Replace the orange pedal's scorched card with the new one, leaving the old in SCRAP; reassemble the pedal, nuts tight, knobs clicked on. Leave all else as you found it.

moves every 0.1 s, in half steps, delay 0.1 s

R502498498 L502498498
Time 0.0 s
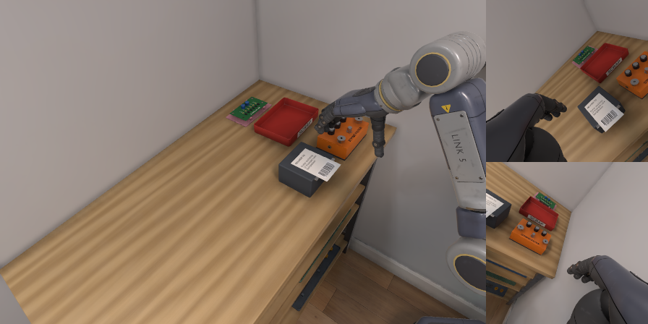C545 R638605406500600500436500577096t515488623i521606624m504606625r487607622l472604602e682622366 L547605367500600500564500423096t515512623i521394624m504394625r487393622l472396602e585614305

B502501504
B509503514
B517505527
B525508540
B532511552
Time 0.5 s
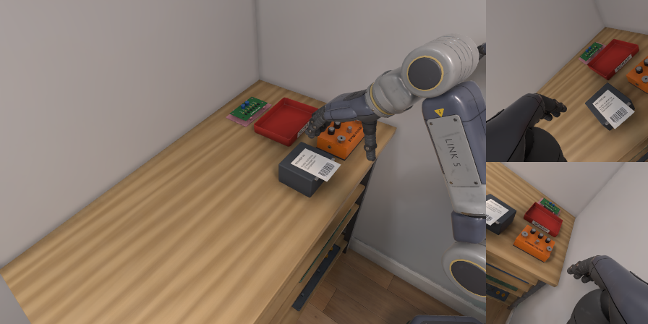C545 R627605407500600500431500573096t515488623i521606624m504606625r487607622l472604602e675622369 L539604363500600500569500427096t515512623i521394624m504394625r487393622l472396602e581614303

B538513561
B542515567
B545516572
B545516574
B544516572
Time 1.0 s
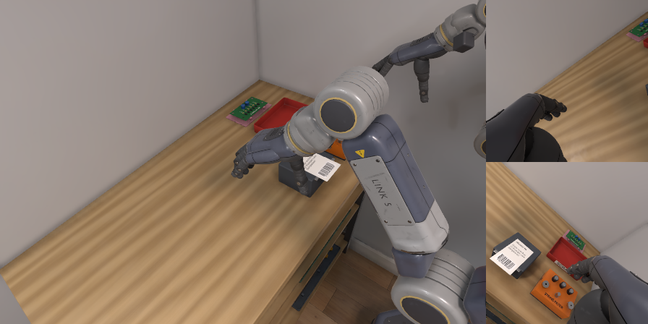C545 R576605405500600500415500553096t515488623i521606624m504606625r487607622l472604602e635622379 L502605340500600500585500447096t515512623i521394624m504394625r487393622l472396602e559614293

B542516568
R504498496 L504498496 B538514563
B533511554
B527509543
B520506531
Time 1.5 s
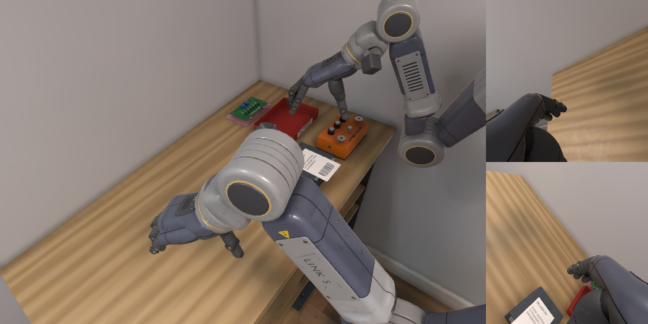C545 R530606390501600500405501532096t515488623i521606624m504606625r487607622l472604602e593622379 L473605309500600500595500468096t515512623i521394624m504394625r487393622l472396602e540614277

B511503518
hold
hold
hold
hold
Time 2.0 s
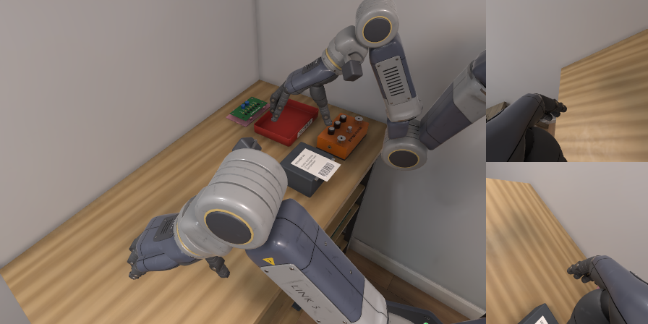C545 R523605386500600500404500528096t515488623i521606624m504606625r487607622l472604602e582622378 L470604303500600500596500472096t515512623i521394624m504394625r487393622l472396602e536614272

hold
hold
hold
hold
hold
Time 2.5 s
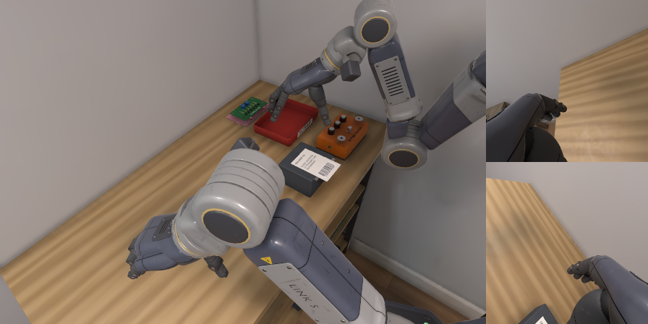C545 R523606386500600500404500528096t515488623i521606624m504606625r487607622l472604602e582622378 L469605303500600500596500472096t515512623i521394624m504394625r487393622l472396602e536614273

hold
hold
Ri501500500r500495501
Rm501500500r500472499l501485506
Ri502500500m502500500r501440477l505454502
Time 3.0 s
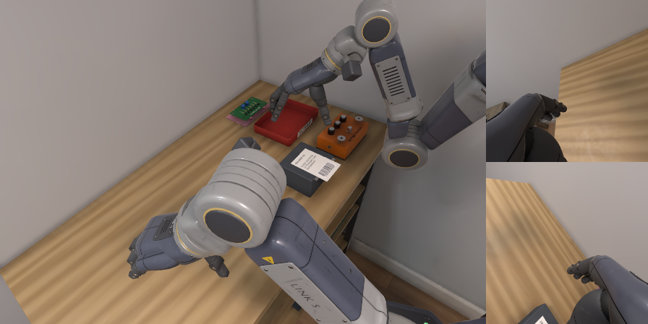C545 R523605386500600500404500528096t515488623i522605624m504606625r487603622l472604603e582622378 L469605303500600500596500472096t515512623i521394624m504394625r487393622l472396602e536614273

Rr502443452l507438477
Rr506470449l506455454
Rr502494470l504484459
Rr500500489
Rl501500495
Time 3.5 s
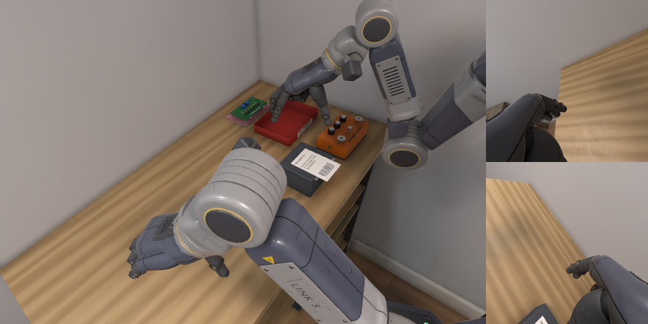C545 R523605386500600500404500528096t515488623i523606624m506606625r491540568l478538563e582622378 L469605303500600500596500472096t515512623i521394624m504394625r487393622l472396602e536614273

R504502502500506500500t500506501i500490501m500493500l501501498
R511506507500520500500t500512501i500485501m500488500
R518514514500532500500t500512501i501487500m500488500
R525522521500538500500t500513500i501489500m500488500
R529528527500538500500t500512500i500488500m500488500
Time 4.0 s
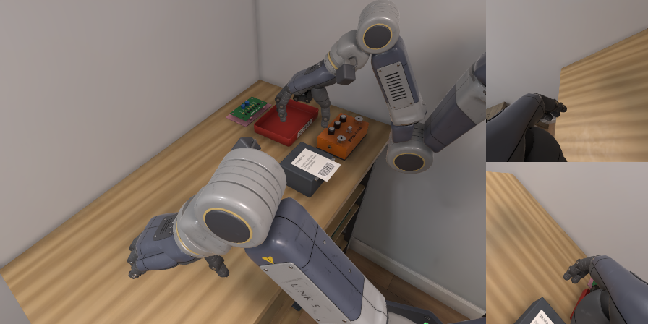C545 R525608389500600500410500544077t515500624i524590625m506594625r490540566l479539560e584623376 L469605303500600500596500472096t515512623i521394624m504394625r487393622l472396602e536614273

R536532532502536500500t500512500i500488500m500488500
R538534536502536500500t500512500i500488500m501488500
R538534536500538500500t500511500i500490500m501488500
R538534536500538500500t500510500i500495500m500489500
R538534536502538500500t500503500i500497500m500495500
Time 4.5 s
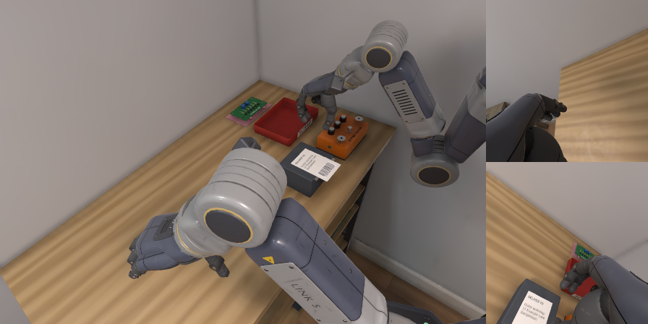C545 R535617398500600500431500573039t515519624i524571625m507574625r490540566l479539560e596628369 L470605303500600500596500472096t515512623i521394624m504394625r487393622l472396602e536614273

R538536536502538500500t500503500i500498500m500497500
R538536536500538500500
R538536536500538500500t501510498i499494499m500494498r500501498l500500498
R538536536500536500500t500501500i500499500m500499500r499500500l500500499
R536534536500536500500t500499500i500501500m500501500
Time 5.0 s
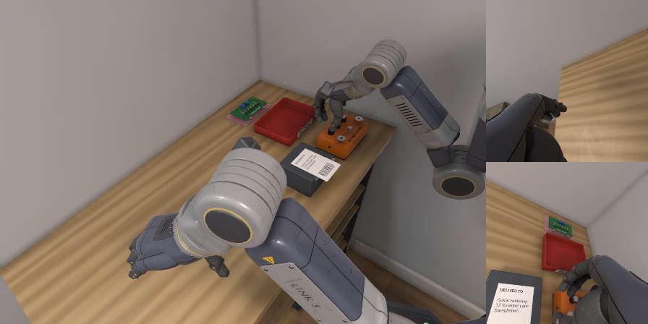C545 R544626408500600500458500591028t515525624i524568625m507568625r490540566l479539559e606630361 L469605303500600500596500472096t515512623i521394624m504394625r487393622l472396602e536614273

R536534536502538500500r500500501l500500501
R538536534502538500500
R538534534500538500500i500501500
R536532534500538500500
R534530530500536500500
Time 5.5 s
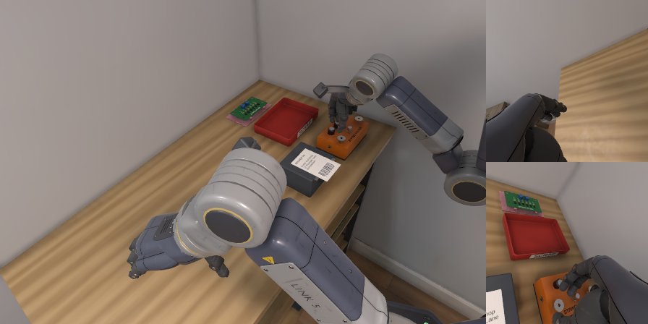C545 R555637419500600500497500600030t515524624i524569625m507569625r490540566l479539560e611630357 L469605303500600500596500472096t515512623i521394624m504394625r487393622l472396602e536614273

R527526525500536500500
R520518518500538500500
R514510513502532500500
R507504505502516500500
hold
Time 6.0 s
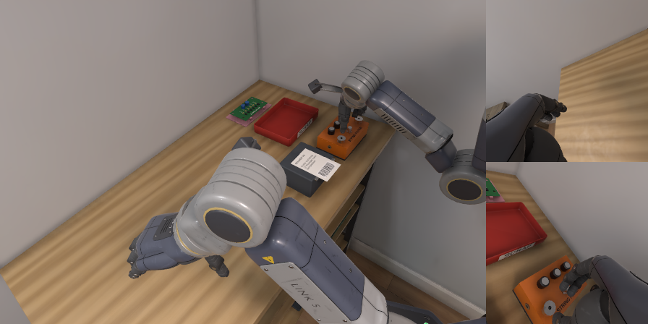C545 R560643424500600500528500596030t515524624i524569625m507569625r490540566l479539560e609630358 L469605303500600500596500472096t515512623i521394624m504394625r487393622l472396602e536614273

hold
hold
hold
R502498498
hold
R504498498
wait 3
R502508500500510500500
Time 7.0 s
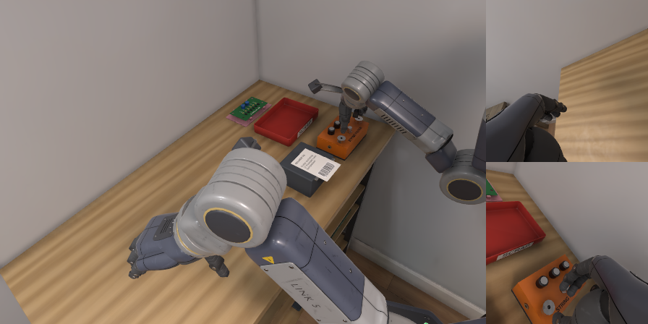C545 R561642424500600500528500596030t515524624i524569625m507569625r490540566l479539560e609630358 L469605303500600500596500472096t515512623i521394624m504394625r487393622l472396602e536614273

R500518500500518500500
R500520498500522500500
R502520498500522500500
R502520500500522500500
R502522500498522500500
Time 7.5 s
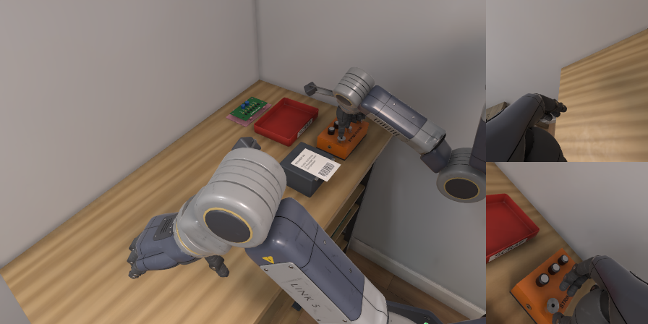C545 R560647424500600500543500590030t515524624i524569625m507569625r490540566l479539560e608630359 L469605303500600500596500472096t515512623i521394624m504394625r487393622l472396602e536614273

R502522498498522500500
R502520498500520500500
R502520500500512500500
R502522500500504500500
R502518498
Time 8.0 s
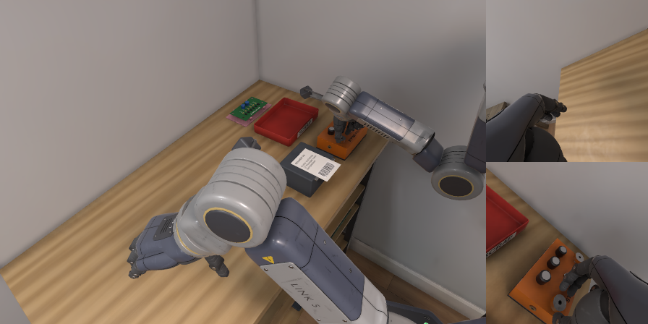C545 R560653424500600500558500581030t515524624i524569625m507569625r490540566l479539560e606630361 L469605303500600500596500472096t515512623i521394624m504394625r487393622l472396602e536614273

R502510498
R500504498
hold
hold
hold
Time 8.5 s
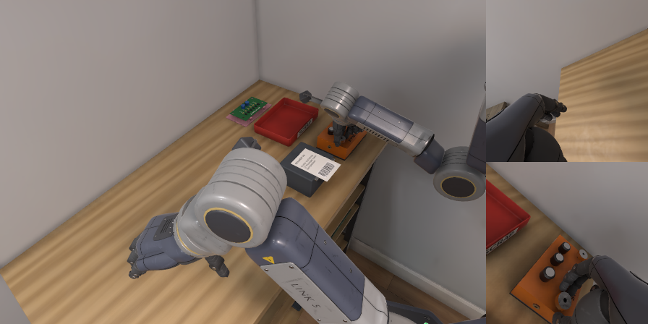C545 R560656424500600500558500581030t515524624i524569625m507569625r490540566l479539560e607630360 L469605303500600500596500472096t515512623i521394624m504394625r487393622l472396602e536614273

Rt500504500i500496500m500496500
R502498500500498500500
R502500500500492500500t500504500i500495500m500496500
R504502498500486500500t500503500i500496500m500496500
R504500498500478500500t500503500i500497500m500500501
R502500498500470500500i500498500m500499500
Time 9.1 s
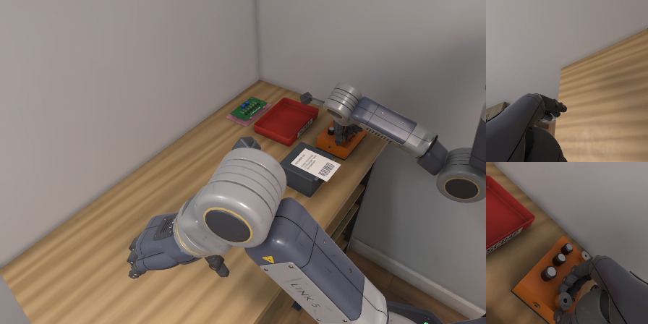C545 R561656424500600500552500586021t515529624i524564626m507564625r490540566l479539560e608630359 L469605303500600500596500472096t515512623i521394624m504394625r487393622l472396602e536614273

R502500498500466500500t500509498i499495499m499496498r500500498l500500498
R502498498500466502500t501515495i499492497m499492496r500500497
R502498498500466502500t500510497m500494498r500500497l501500497
R502498500502468500500t500511497i499491498m500493498r500500497
R502498500502480500500r500500497l501501498
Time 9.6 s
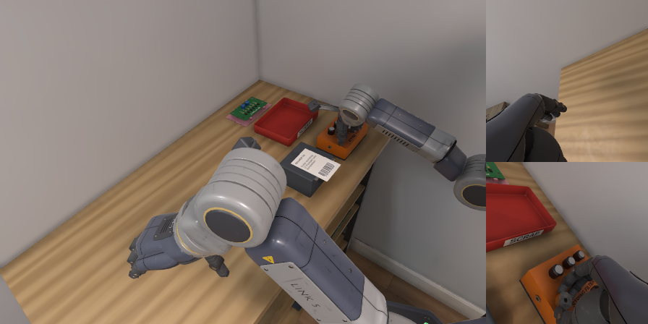C545 R561656424500600499522501597017t516532624i524563625m506563625r490540563l479539557e614629353 L469605303500600500596500472096t515512623i521394624m504394625r487393622l472396602e536614273

Rr500500497l500500498
Rr500500497l500500498
Rt500511497i498494498m500495498r500500497l500500498
R502498498500498500500t499509498m500496499l500501498
R502498498500488500500t499508498i499495498m500497499r500501498l500501498
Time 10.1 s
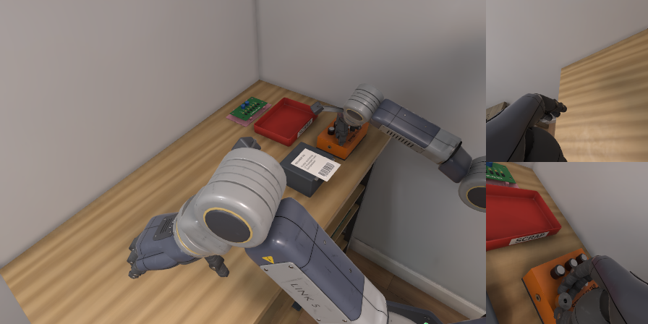C545 R561656424500600500517500599017t516531624i524563626m506562625r490540559l479540553e616629352 L469605303500600500596500472096t515512623i521394624m504394625r487393622l472396602e536614273

R502496498498474500500l500501498
R502496498498444500500t499507498
R502498498500418502500r499501499l500501499
R502496498500410502500t500509497m501496498
R504496498500410502500t500510497i499494498m501495498r499501499
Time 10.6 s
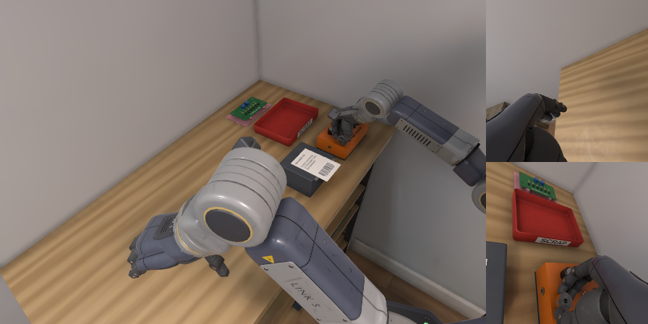C545 R561656424501600499469501595017t515531624i524563625m506563625r490541557l478542551e620628346 L470605303500600500596500472096t515512623i521394624m504394625r487393622l472396602e536614273

R502498498500410502500t500511497i498493498m500494498r500502499
R502498500500408502500t500513496i498491497m500492497
R502496500500406502500
R502496500500402502500m500493497
R502496498500396500500i499492498
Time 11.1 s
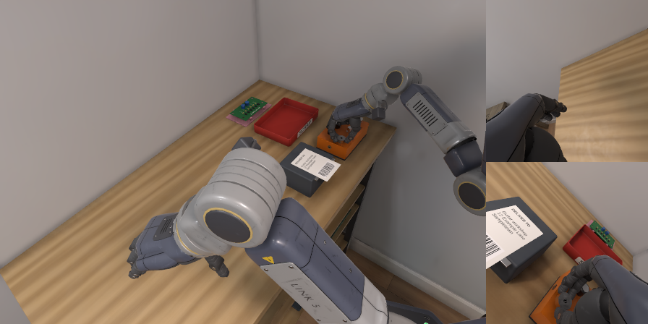C545 R561656424500600499407501538016t515532624i524563625m506563625r490543556l478542551e614629349 L469605303500600500596500472096t515512623i521394624m504394625r487393622l472396602e536614273

R500496498502392500500
R500496500500402502500
R502496498500442502500
R502496498
Rt499511497i498493498m500495498
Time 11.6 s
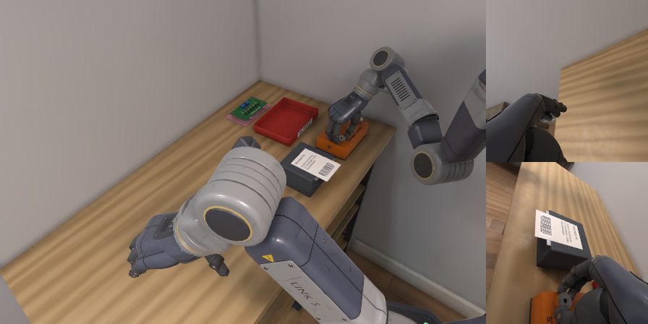C545 R561656425500600500407499464016t516531624i524562625m506562625r490543556l478542551e599628368 L469605304500600500596500472096t515512623i521394624m504394625r487393622l472396602e536614273

hold
Rt500507498i499496499m500497499
R502496498500506500500t500502500i500499500m500499500
R502496498500520500500t500499500i500501500m500501500
R502498498500558498500t500498500i500502500m500502500
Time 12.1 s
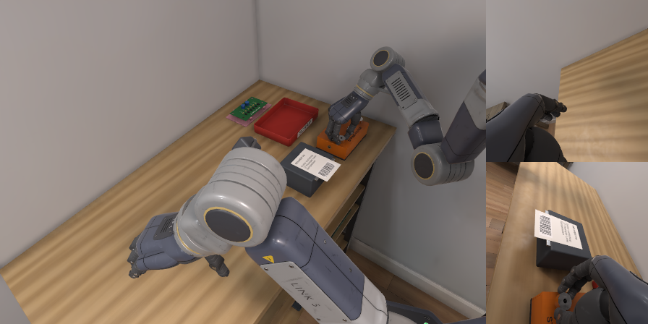C545 R561656424500600500405500467018t515530624i524563626m506563626r490543556l478542551e599628367 L469605303500600500596500472096t515512623i521394624m504394625r487393622l472396602e536614273

R502498496500594498500t500497499i500503499m500503499
R504498496500606500500t501498500
R504498496502604500500
R500500498502598500500i500502500r500499501l500500501
R500500498502592500500e548488458
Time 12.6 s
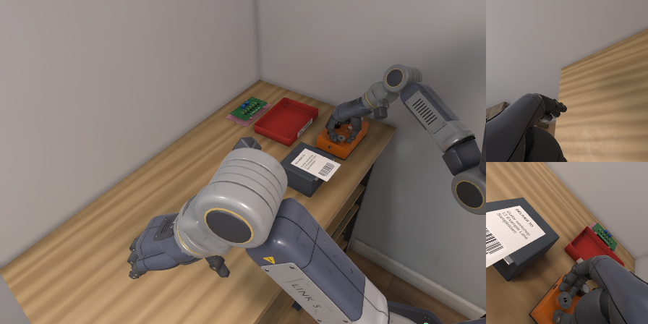C545 R561656424501600499414501551025t516527624i524567625m506567625r490543556l478542551e614629350 L470605303500600500596500472096t515512623i521394624m504394625r487393622l472396602e536614273

R500500498502590500500r500499502l500499502
R500500498500590500500l501499502
R500500498500590500500m500501501r500500502l500500501
R502500500502596500500r500500501l500500501
R500498502502602500500
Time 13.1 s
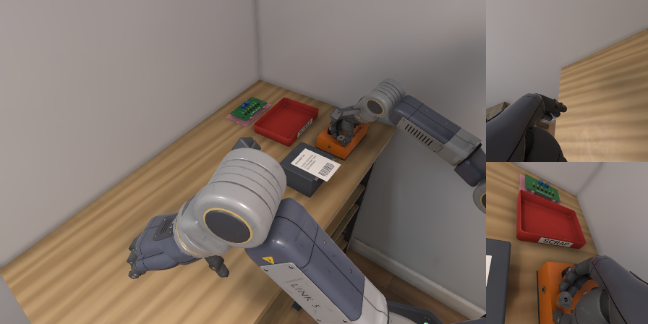C545 R561656424501600499481501598026t516527624i524568625m506567625r490542559l478541553e621627346 L469605303500600500596500472096t515512623i521394624m504394625r487393622l472396602e536614273

R500498502500608500500r500499503l500500502
R502498502500606500500t499500500i500499500r500498503
R502498500500570498500r500498503l501498504
R502498500500526498500t499499500r500499503
Rl501499503
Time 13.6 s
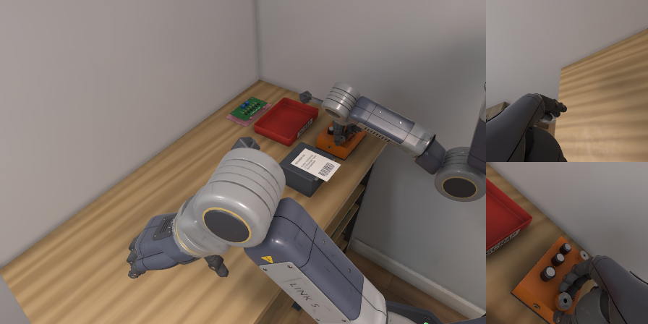C545 R560656424500600500558500582026t515527624i524567625m506567626r490540562l478540557e607630360 L469605303500600500596500472096t515512623i521394624m504394625r487393622l472396602e536614273

Rr500500502
Rr500500502l500500501
hold
hold
hold
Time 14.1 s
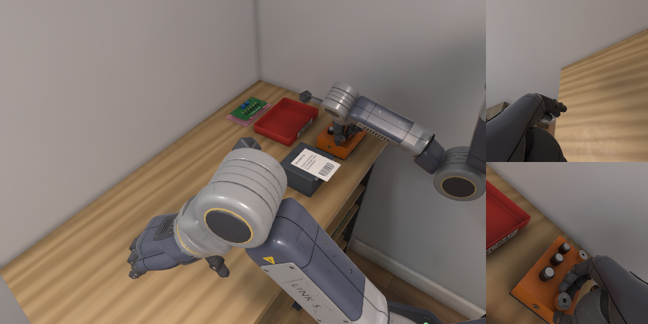C545 R560656424500600500558500581026t515526624i524567625m506567626r490540566l478539559e607630360 L469605303500600500596500472096t515512623i521394624m504394625r487393622l472396602e536614273

R502500500
hold
R502500498
hold
Rt500505500i500496500m500495500
hold
R502498500500496500500t500502500i499498500m500499499
R502498500500490500500t501504499m500498499r500501500
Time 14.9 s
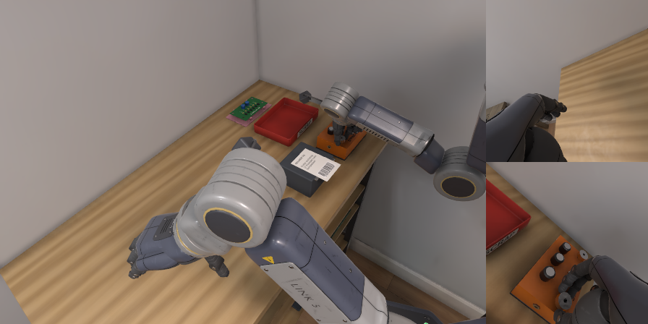C545 R560656424500600500558500581020t515529624i524565625m506564626r490540566l478539559e607630360 L469605303500600500596500472096t515512623i521394624m504394625r487393622l472396602e536614273

R502500498500470500500t501510497i499496499m500495498r500501498l501500498
R502500498500430502500t502516495i499493498m500492497r500500497
R504498498498402502500t501514495r500500497l501500497
R504498498500394502500t500515496i499492498m500492498r500500497
R502498500500398502500t499514496r500500497l500500498
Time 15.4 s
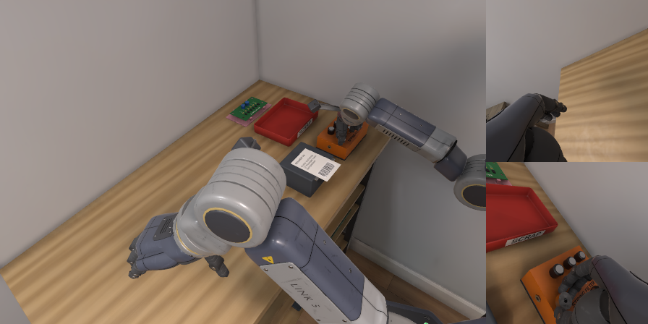C545 R560656424500600499514501599017t516532623i524564625m506563625r490540563l479539557e616629351 L469605303500600500596500472096t515512623i521394624m504394625r487393622l472396602e536614273

R502498500500404500500r500500497l500500498
R502498500502410500500m500493497r500500497l500501498
R502498500500412502500t499512496i499493498r500501497l500501498
R502498500500412502500t498511496i499494498m500494497l500501498
R502498500500408502500t498511497m500495498l500501498
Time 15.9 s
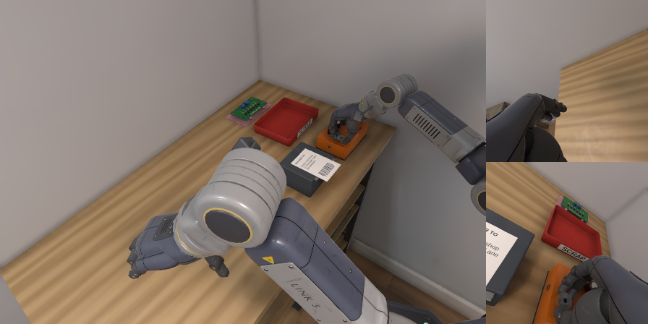C545 R561656424501600499431501573016t516532624i524563625m506562625r490540559l479540553e619628345 L469605303500600500596500472096t515512623i521394624m504394625r487393622l472396602e536614273

R502498500500400500500r499501499
R502498500500392500500t498514496i499493498m500494498l500501499
R500498500500388502500r500501499
R500498500498406502500r500501499
R502496500498448500500t498513496i499494498r500501499
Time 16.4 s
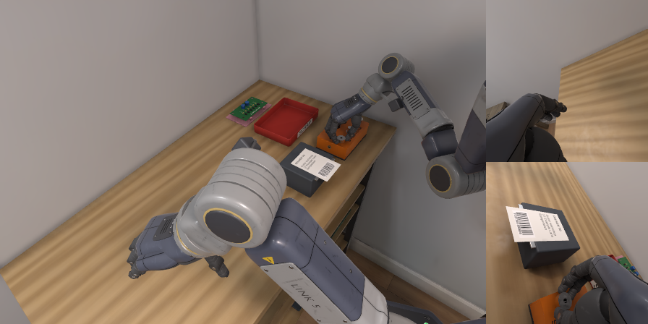C545 R561656424500600500401500486017t516531624i524563625m506562625r490542557l478542551e603629362 L469605303500600500596500472096t515512623i521394624m504394625r487393622l472396602e536614273

hold
Rt498511497i499495499m500495498
Rt498510497
R500498498500502500500t499506498i499497499m500497499
R500498498500506500500t500501500i500499500m500499500
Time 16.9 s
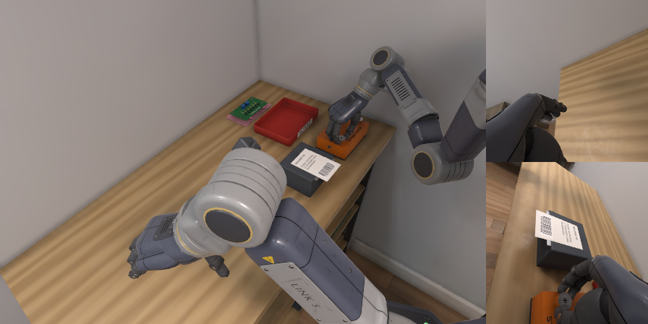C545 R561656425500600499407500464017t515531624i524564625m506563625r490542556l478542551e599628368 L469605303500600500596500472096t515512623i521394624m504394625r487393622l472396602e536614273

R502498498500526498500t500499500i500501500m500501500
R502500498500566498500t500498500i500503500m500503500
R502500496502598500500t500498500i500503500m500503500
R502498496502606500500
R502498496500604500500i500500499
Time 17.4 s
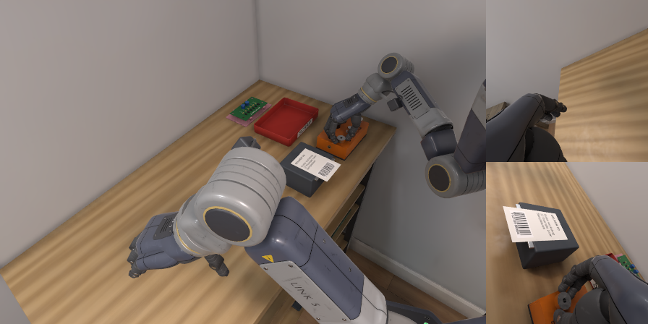C545 R561656425501600499400501509023t515528624i524566625m506566626r490542556l478542551e606630357 L469605303500600500596500472096t515512623i521394624m504394625r487393622l472396602e536614273

R502498496500596500500t500499500i499500500m500501500r500498503l500500502
R500500498502590500500r500498506l500499503
R500500498502588500500t500499500r500498506l501498506
R502500500500590500500t500499500m500502500r500500503l500499503
R502502500500592500500r500500502
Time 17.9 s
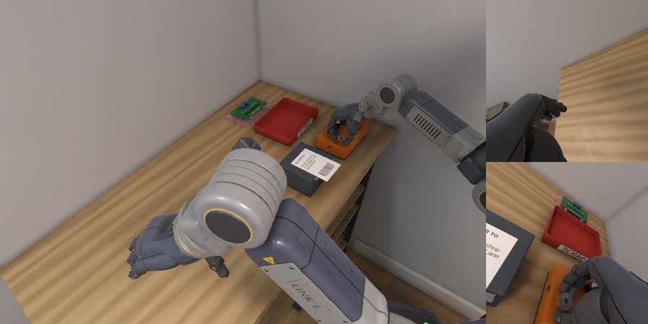C545 R560656424501600499445501583025t515527624i524567625m506566625r490540561l478540555e621627345 L469605303500600500596500472096t515512623i521394624m504394625r487393622l472396602e536614273

R500500500502598500500r500500502l500500501
R500498502502604500500r500500502l501499503
R502498502500608500500r500500502
R502498500500600498500r500500502
R502496500500560498500l500500501
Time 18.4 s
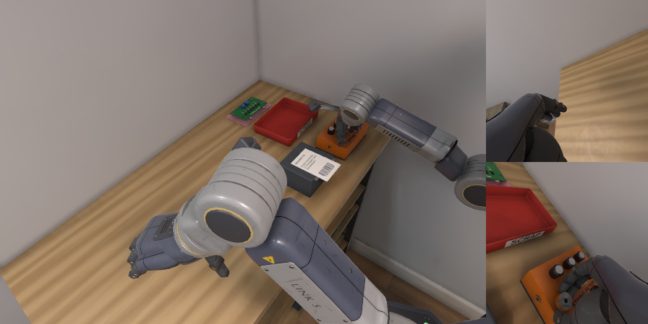C545 R560656424499600500534500594026t515527624i523567625m506568625r490540565l479539559e613629355 L469605303500600500596500472096t515512623i521394624m504394625r487393622l472396602e536614273

hold
R504500498498504500500
R504500498
hold
Rt500505500i500495500m500495500
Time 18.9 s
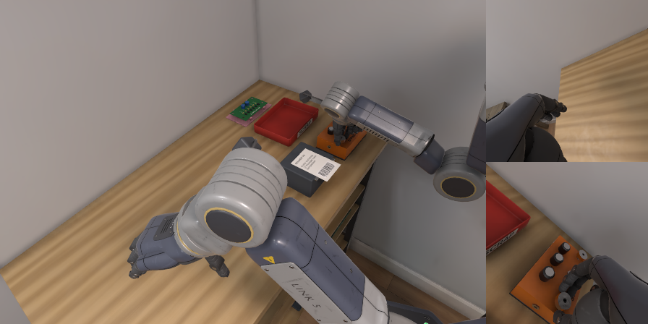C545 R560656424500600500558500581026t515527624i523567625m506568625r490540566l478539559e606630360 L470605303500600500596500472096t515512623i521394624m504394625r487393622l472396602e536614273

Rt500504499i500498499m500498499
R502500500500496500500t501509498i500495499m500496499r500500498l501500498
R502498498500492500500t500501500i500498500m500499500r499500500l501500500
R502498498500480500500t501507498i499495499m500496499r500500499l500500499
R502500500500442500500t501513497i499492498m500493498r500500497l500500498
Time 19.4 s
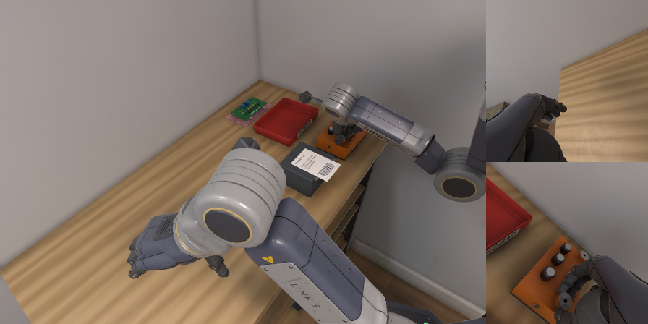C545 R560656424500600500556500583020t515530624i524564625m506565625r490540565l479539558e607630360 L469605303500600500596500472096t515512623i521394624m504394625r487393622l472396602e536614273

R502500498500406502500t501516495i499491497m500492497
R504498498500394502500r500500497l501501497
R502498498500396500500i499491497r500500497
R502500498500402500500l501501498
R502498500500408502500r500501497l500500498
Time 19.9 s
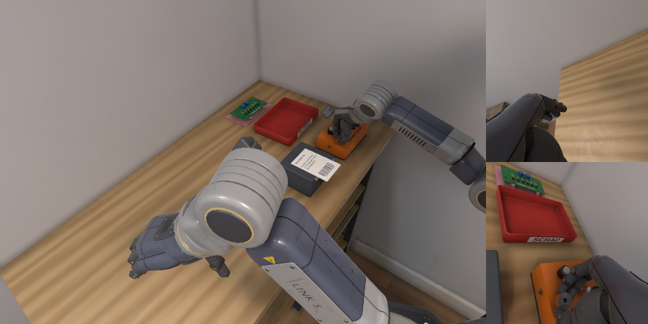C545 R561656424501600499480501598017t515532624i524564625m507563625r490540561l479540555e620628347 L470605303500600500596500472096t515512623i521394624m504394625r487393622l472396602e536614273

R502498500500412502500
R502498500500412502500r500501497l500500498
R502498500500410502500
R502498500500402502500
R500498498500392500500r500501499l500501499
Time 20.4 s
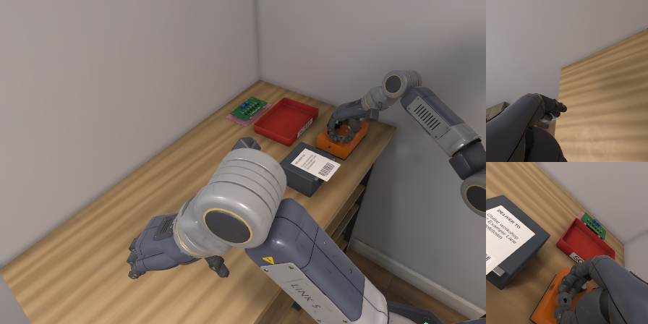C545 R561656424500600499414501550017t516531624i524563625m507563625r490541557l479540552e615629348 L469605303500600500596500472096t515512623i521394624m504394625r487393622l472396602e536614273

R500498498500388500500
R500498500500396502500
R502496500500436502500r499501499
R502496498500476500500
hold
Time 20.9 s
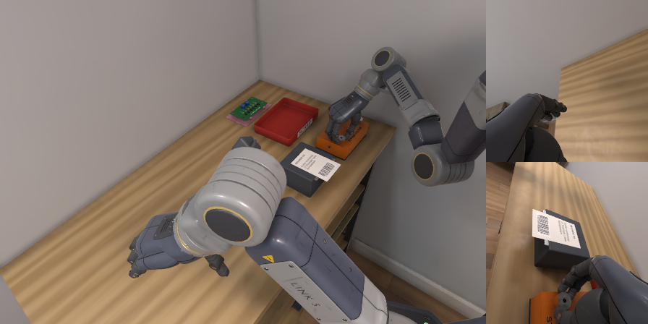C545 R561656425499600500406499466017t516531624i525563625m507562625r490542556l478541551e598628367 L469605303500600500596500472096t515512623i521394624m504394625r487393622l472396602e536614273

R502498498500500498500
hold
Rt500511497i498493498m499495498
R502498498500506500500t500504499i499498499m500498499
R502498498500518500500t500499500i500501500m500501500
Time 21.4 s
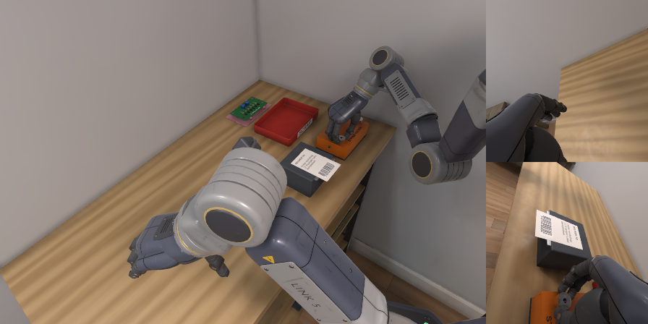C545 R561656425500600500407500464017t516531624i524563625m506562625r490543556l478541551e598628368 L469605303500600500596500472096t515512623i521394624m504394625r487393622l472396602e536614273

R502498498500554500500t500498500i501502500m501502500
R502498496500590498500t500498500i500502500m500502500
R502498496500606500500
R502498496502606500500i500501500
R502498496502600500500e567490438
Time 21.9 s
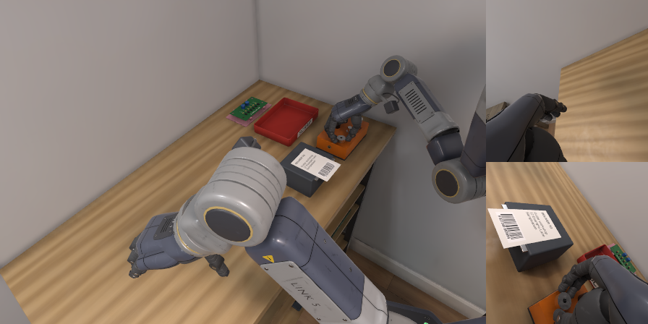C545 R561656424501600499403501522023t516528624i524566625m507565625r490543556l478541551e609629354 L470605303500600500596500472096t515512623i521394624m504394625r487393622l472396602e536614273

R500500498502592500500m500501500r500500501l500500501
R500500498500588500500
R500500498500588500500
R502500500502590500500
R502500500502596500500
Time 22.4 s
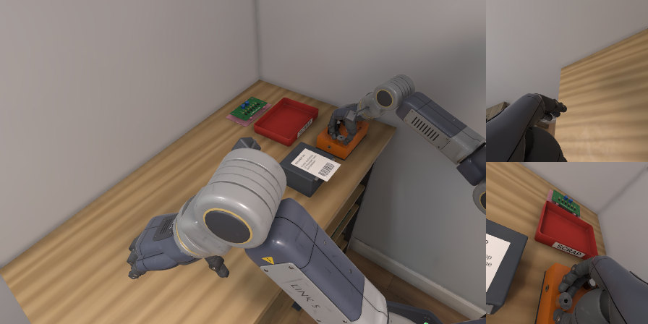C545 R561656424501600499455501589024t516528624i525566625m507567625r490542557l478542552e621627345 L469605303500600500596500472096t515512623i521394624m504394625r487393622l472396602e536614273

R500498502502602500500
R500498502500608500500r500499501
R500498500500608500500t500499500r500498503l501498503
R502498500500574498500
R502498500500530498500t500498500i499501500r500498503l500500503
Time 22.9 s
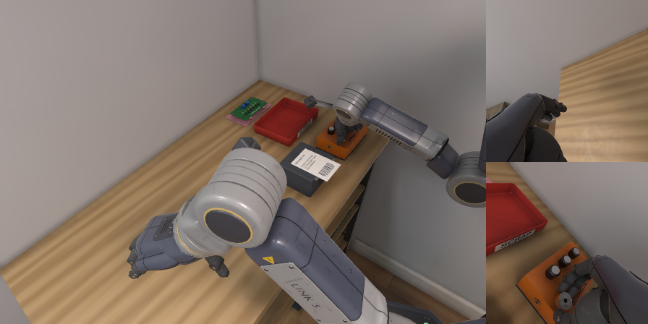C545 R560656424499600500547500588024t516528624i525566625m507567625r490541558l478541553e610630358 L469605303500600500596500472096t515512623i521394624m504394625r487393622l472396602e536614273

Rm500501500r500499503l500500503
hold
Rr500500502
Rr500500502l501500502
Rt499504500i500496500m500496500r500501503l501499502
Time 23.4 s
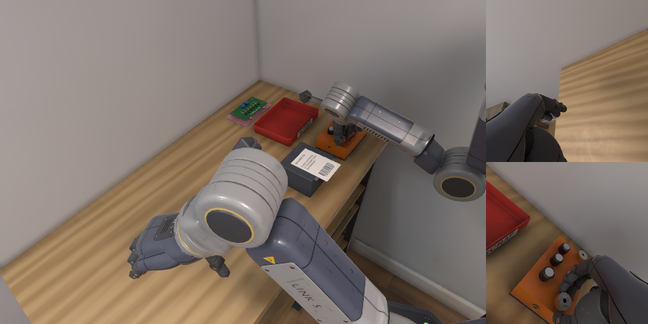C545 R560656424500600500558500581026t516526624i524567625m507568625r490539563l478540557e606630360 L470605303500600500596500472096t515512623i521394624m504394625r487393622l472396602e536614273

hold
R504498498500496500500i500496500m500496500
R504498498500492500500t500501500i500500499m500499500
R502500498500472500500t501507498i499497499m499497498r500500499l500500499
R502500498498434502500t502514496i499494498m499494497r500500497l501500497
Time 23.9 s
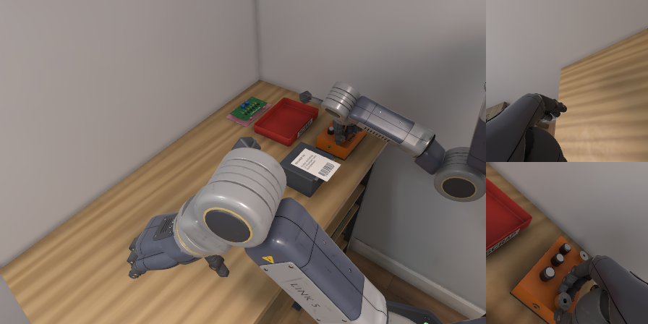C545 R560656424501600500556500583021t515529624i524564625m507564625r490540566l479539559e607630360 L469605303500600500596500472096t515512623i521394624m504394625r487393622l472396602e536614273

R504498498498404502500t501513496
R504498498500394502500i499493498r500500497l501501497
R502498500502396500500t500512496i499492498r500500497
R502498500502404500500l500500498
R502498500500410502500t499513496i499491498m500494498r500500497l500500498
